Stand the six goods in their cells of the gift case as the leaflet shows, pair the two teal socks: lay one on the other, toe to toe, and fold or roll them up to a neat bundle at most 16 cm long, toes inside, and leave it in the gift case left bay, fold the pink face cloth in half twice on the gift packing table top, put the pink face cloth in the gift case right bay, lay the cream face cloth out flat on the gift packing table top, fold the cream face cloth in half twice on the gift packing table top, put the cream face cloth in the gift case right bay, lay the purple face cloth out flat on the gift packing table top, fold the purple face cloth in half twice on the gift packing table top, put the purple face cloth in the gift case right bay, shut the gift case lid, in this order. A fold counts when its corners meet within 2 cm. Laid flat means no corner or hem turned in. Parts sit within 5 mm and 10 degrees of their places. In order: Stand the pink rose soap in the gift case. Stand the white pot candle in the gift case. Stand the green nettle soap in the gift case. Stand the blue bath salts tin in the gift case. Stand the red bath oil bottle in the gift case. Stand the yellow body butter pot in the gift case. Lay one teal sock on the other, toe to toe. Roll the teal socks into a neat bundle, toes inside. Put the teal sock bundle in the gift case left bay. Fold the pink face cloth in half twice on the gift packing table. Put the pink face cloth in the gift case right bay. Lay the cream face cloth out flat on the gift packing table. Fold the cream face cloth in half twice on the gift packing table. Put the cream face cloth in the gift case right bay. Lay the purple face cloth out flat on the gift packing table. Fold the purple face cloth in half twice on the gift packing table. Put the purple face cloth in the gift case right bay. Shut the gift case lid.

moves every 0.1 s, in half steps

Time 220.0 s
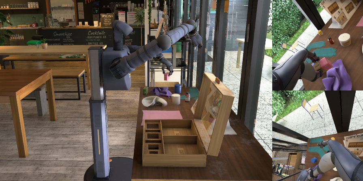C517 R601563757479537590581559494096t515488623i524605624m506606625r490540566l478539560e540551655 L561638815501600500407501537023t516473624i524436625m506435625r490457556l478458551e470591867

R498550553567536576500e523548483
R501552542566538586500e523550485
R507558529564542594500
R512566518560544599500
R517578507559546605500
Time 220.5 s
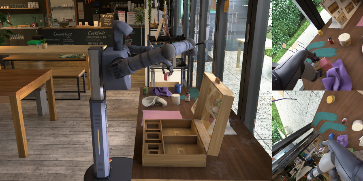C517 R604576768516473595515596525096t515488623i524605624m506606625r490540566l478539560e546565651 L561639815501600500407501537023t516473624i524436625m506435625r490457556l478458551e470591867

R518590496556548608500
R514600487553550610500
R509600484555552612500
R503582488558552609500
R501556496559554603500e509536506
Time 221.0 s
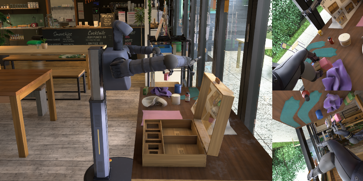C517 R610599764578480560459556572096t515488623i524605624m506606625r490540566l478539560e549579648 L561639815501600500407501537023t516473624i524436625m506435625r490457556l478458551e470591867

R494540500558554599500e509524519
R485538502557554596500e508524517
R476548498554554593500e508528517
R467556493549554588500e507526519
R458560489544554582500e506522516
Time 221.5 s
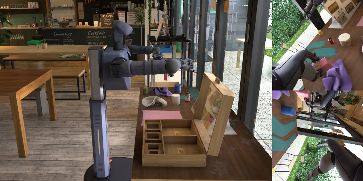C517 R605617762586549516497474596096t515488623i524605624m506606625r490540566l478539560e551586653 L561638815501600500407501537023t516473624i524436625m506435625r490457556l478458551e470591867

R450560486537554578500e505520514
R446556485530552572500e504518516
R442554486524550564500e504516516
R440550484520548557500e504514518
R439544481515544552500e503518513
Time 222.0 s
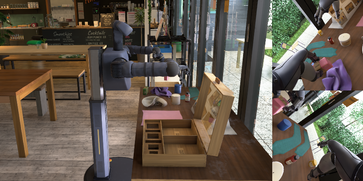C517 R589634757543590504561468572096t515488623i524605624m506606625r490540566l478539560e552591657 L561639815501600500407501537023t516473624i524436625m506435625r490457556l478458551e470592867

R441538480510540546500e503516511
R445532481506538539500e503512513
R451526481503534534500e502512509
R457520482501528527500e501508511
R462516486501522521500
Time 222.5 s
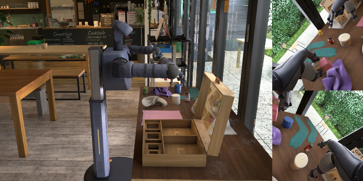C517 R573642752510599501589490544096t515488623i524605624m506606625r490540566l478539560e553595659 L561639815501600500407501537023t516473624i524436625m506435625r490457556l478458551e470591867

R470512488500518516500
R478508490499514512500
R485504494498508508500
R493502496499504504500
hold
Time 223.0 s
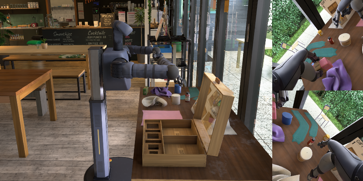C517 R567645750500600500594500534096t515488623i524605624m506606625r490540566l478539560e553597660 L561639815501600500407501537023t516473624i524436625m506435625r490457556l478458551e470592867

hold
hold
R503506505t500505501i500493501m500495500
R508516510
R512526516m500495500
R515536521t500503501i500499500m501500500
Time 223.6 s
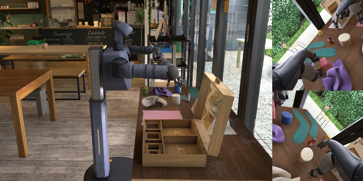C517 R569647751500600500594500534093t515492624i524599625m506602625r490540566l478539560e553599662 L561639815501600500407501537023t516473624i524436625m506435625r490457556l478458551e470592867

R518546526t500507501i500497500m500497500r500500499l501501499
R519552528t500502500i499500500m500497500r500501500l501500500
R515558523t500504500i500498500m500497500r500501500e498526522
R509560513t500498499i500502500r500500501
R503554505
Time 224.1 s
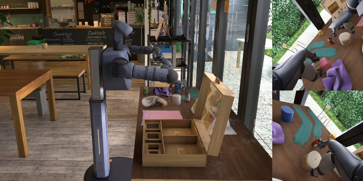C517 R573662758500600500594500534085t515497625i524597625m506599625r490541566l479539560e553606668 L561639815501600500407501537023t516473624i524436625m506435625r490457556l478458551e470591867

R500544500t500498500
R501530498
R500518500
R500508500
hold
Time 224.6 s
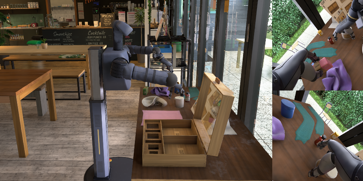C517 R573670758500600500594500534088t515495625i524599625m506599625r490540566l479539560e552611668 L561639815501600500407501537023t516473624i524436625m506435625r490457556l478458551e470591867

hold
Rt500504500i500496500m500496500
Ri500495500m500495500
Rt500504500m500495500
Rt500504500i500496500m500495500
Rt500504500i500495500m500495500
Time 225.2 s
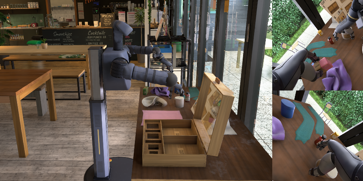C517 R573670758500600500594500534078t515500625i524593625m506593625r490540566l479539560e552611668 L561639815501600500407501537023t516473624i524436625m506435625r490457556l478458551e470591867

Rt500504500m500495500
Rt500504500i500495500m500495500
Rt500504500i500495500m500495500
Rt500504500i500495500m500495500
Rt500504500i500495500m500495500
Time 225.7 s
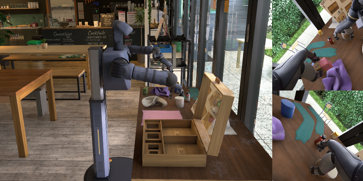C517 R573670758500600500594500534063t515507625i524585625m506584625r490540566l479539560e552611668 L561639815501600500407501537023t516473624i524436625m506435625r490457556l478458551e470591867

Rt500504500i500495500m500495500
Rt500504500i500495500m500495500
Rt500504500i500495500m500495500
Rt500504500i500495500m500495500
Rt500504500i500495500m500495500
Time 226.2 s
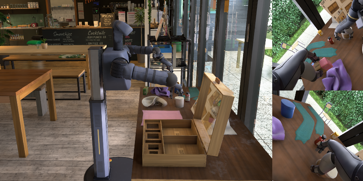C517 R573670758500600500594500534050t515512625i524577625m506577625r490540566l479539560e552611668 L561639815501600500407501537023t516473624i524436625m506435625r490457556l478458551e470591867

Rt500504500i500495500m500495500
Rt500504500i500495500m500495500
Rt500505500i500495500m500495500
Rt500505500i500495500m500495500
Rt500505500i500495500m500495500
